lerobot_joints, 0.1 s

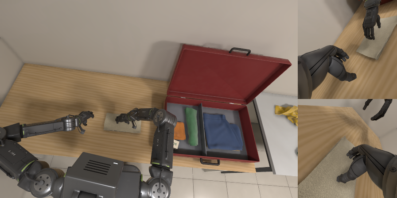R joints 91 9 -147 80 11 16 73, 472 -3 817, -1 0 -100, 1 100 0, 67, tips 12 -1 104, 18 79 105, 4 79 105, -11 80 102, -23 78 91. L joints 91 69 -122 129 34 -41 61, 429 214 927, 0 0 -100, -91 42 0, 50, tips 12 -8 104, 17 -71 105, 3 -70 105, -11 -71 102, -23 -73 92. Torso joints 787. Base. Camera 112 -88 1965, 45 -7 -89, 7 -99 12
{"right_j1.pos": 91.1, "right_j2.pos": 8.8, "right_j3.pos": -146.6, "right_j4.pos": 80.1, "right_j5.pos": 11.5, "right_j6.pos": 16.2, "right_j7.pos": 72.9, "right_grip.pos": 84, "right_thumb_x.pos": 12.1, "right_thumb_y.pos": -0.5, "right_thumb_z.pos": 104.4, "right_index_x.pos": 17.5, "right_index_y.pos": 79.4, "right_index_z.pos": 105.1, "right_middle_x.pos": 3.8, "right_middle_y.pos": 79.3, "right_middle_z.pos": 105.3, "right_ring_x.pos": -10.9, "right_ring_y.pos": 80.4, "right_ring_z.pos": 102.0, "right_little_x.pos": -22.8, "right_little_y.pos": 77.6, "right_little_z.pos": 90.7, "left_j1.pos": 91.1, "left_j2.pos": 69.0, "left_j3.pos": -122.3, "left_j4.pos": 128.5, "left_j5.pos": 34.0, "left_j6.pos": -41.1, "left_j7.pos": 61.2, "left_grip.pos": 61, "left_thumb_x.pos": 12.5, "left_thumb_y.pos": -8.4, "left_thumb_z.pos": 104.3, "left_index_x.pos": 17.5, "left_index_y.pos": -70.6, "left_index_z.pos": 105.0, "left_middle_x.pos": 3.1, "left_middle_y.pos": -70.5, "left_middle_z.pos": 104.9, "left_ring_x.pos": -10.7, "left_ring_y.pos": -70.6, "left_ring_z.pos": 102.1, "left_little_x.pos": -23.2, "left_little_y.pos": -72.7, "left_little_z.pos": 91.9, "t1.pos": 786.7, "forward.pos": 0.0, "left.pos": 0.0, "turn_left.pos": 0.0}

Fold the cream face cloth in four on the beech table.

{"right_j1.pos": 88.6, "right_j2.pos": 8.8, "right_j3.pos": -145.6, "right_j4.pos": 77.5, "right_j5.pos": 8.3, "right_j6.pos": 16.8, "right_j7.pos": 74.3, "right_grip.pos": 83, "right_thumb_x.pos": 12.1, "right_thumb_y.pos": -0.7, "right_thumb_z.pos": 104.4, "right_index_x.pos": 17.5, "right_index_y.pos": 79.6, "right_index_z.pos": 105.1, "right_middle_x.pos": 3.9, "right_middle_y.pos": 79.5, "right_middle_z.pos": 105.3, "right_ring_x.pos": -10.9, "right_ring_y.pos": 80.6, "right_ring_z.pos": 101.9, "right_little_x.pos": -23.1, "right_little_y.pos": 79.7, "right_little_z.pos": 89.8, "left_j1.pos": 91.2, "left_j2.pos": 69.0, "left_j3.pos": -122.3, "left_j4.pos": 128.6, "left_j5.pos": 34.1, "left_j6.pos": -41.1, "left_j7.pos": 61.1, "left_grip.pos": 61, "left_thumb_x.pos": 12.5, "left_thumb_y.pos": -8.2, "left_thumb_z.pos": 104.3, "left_index_x.pos": 17.4, "left_index_y.pos": -70.7, "left_index_z.pos": 105.0, "left_middle_x.pos": 3.2, "left_middle_y.pos": -70.6, "left_middle_z.pos": 105.0, "left_ring_x.pos": -10.7, "left_ring_y.pos": -70.8, "left_ring_z.pos": 102.1, "left_little_x.pos": -23.2, "left_little_y.pos": -72.6, "left_little_z.pos": 91.9, "t1.pos": 786.1, "forward.pos": 0.0, "left.pos": -0.1, "turn_left.pos": 0.0}
